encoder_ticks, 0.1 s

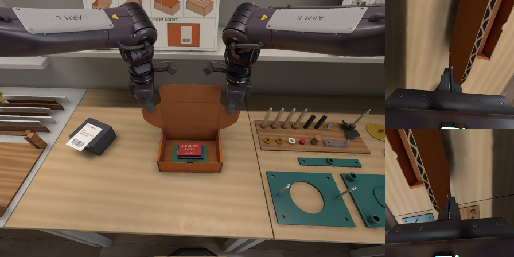R joints 114 17 -123 75 -71 28 -115, 579 -129 199, 0 0 -100, 99 -16 0, 2. L joints 114 18 -124 74 -70 28 -120, 584 145 199, 0 0 -100, -99 -11 0, 2. Torso joints 743. Base. Head 0 51. Camera 133 0 648, 63 0 -78, 0 -100 0
3341,2241,645,2901,1244,2366,742,2,3340,2258,635,2892,1247,2370,688,2,743,0,0,2048,2049,2628

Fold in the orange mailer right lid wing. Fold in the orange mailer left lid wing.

3338,2238,644,2898,1244,2368,741,0,3339,2256,634,2888,1246,2371,687,0,743,0,0,2048,2050,2629
